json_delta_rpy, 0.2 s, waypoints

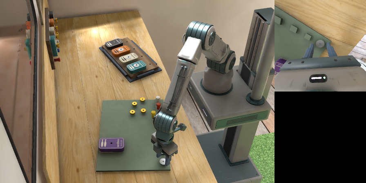R 466 365 38, 0 -1 -100, -41 91 -1, 44. Base. Camera 767 1180 1174, -17 -73 -66, -97 24 -1

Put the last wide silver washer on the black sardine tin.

{"arm": {"position": {"x": 0.3, "y": -0.6, "z": -9.9}, "rotation": {"roll": 0.0, "pitch": -0.1, "yaw": -0.1}}, "base": {"forward": -0.1, "left": 0.0, "turn_left": 0.0}}
